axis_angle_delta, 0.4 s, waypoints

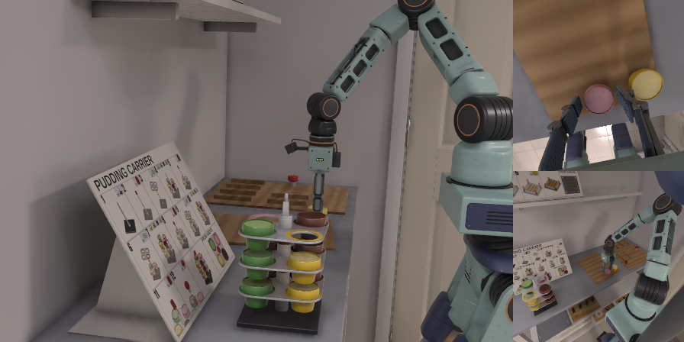R 402 -100 57, 0 -1 -100, -1 -100 1, 67. Base. Camera 368 1407 474, 13 -97 -20, -99 -14 3

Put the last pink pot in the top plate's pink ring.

position: 0.0 0.0 0.0; gripper: 4.6
